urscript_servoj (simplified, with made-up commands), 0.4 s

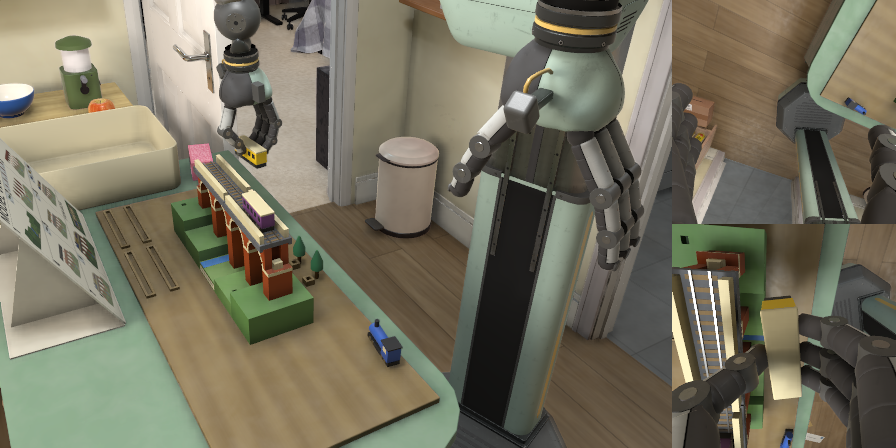R joints 89 87 -107 132 -79 -9 -34, 306 -395 213, -5 1 -100, -98 20 5, 17, tips 0 -18 144, 23 17 146, 0 17 147, -23 17 147. L joints 133 32 -131 94 -72 34 -126, 563 253 444, 0 0 -100, 0 -100 0, 126, tips 0 76 145, 23 -74 147, 0 -74 147, -23 -74 147. Torso joints 885. Base. Camera 1055 432 729, -66 -54 -53, -65 76 2
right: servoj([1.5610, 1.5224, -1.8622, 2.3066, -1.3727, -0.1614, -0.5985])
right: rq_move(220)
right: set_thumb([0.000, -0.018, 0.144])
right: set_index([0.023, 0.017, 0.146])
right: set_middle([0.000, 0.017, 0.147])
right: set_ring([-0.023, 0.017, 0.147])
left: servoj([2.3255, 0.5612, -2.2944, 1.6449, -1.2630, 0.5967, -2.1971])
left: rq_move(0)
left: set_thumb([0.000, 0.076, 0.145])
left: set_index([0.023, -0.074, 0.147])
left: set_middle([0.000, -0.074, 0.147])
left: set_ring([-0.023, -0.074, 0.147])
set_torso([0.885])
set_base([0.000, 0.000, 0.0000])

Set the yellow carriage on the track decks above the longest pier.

right: servoj([1.6698, 1.2603, -1.8876, 2.1895, -1.3865, -0.0384, -0.3360])
right: rq_move(250)
right: set_thumb([0.000, 0.002, 0.135])
right: set_index([0.023, 0.006, 0.143])
right: set_middle([0.000, 0.005, 0.143])
right: set_ring([-0.023, 0.006, 0.143])
left: servoj([2.3235, 0.5662, -2.2931, 1.6535, -1.2595, 0.5900, -2.1912])
set_torso([0.888])
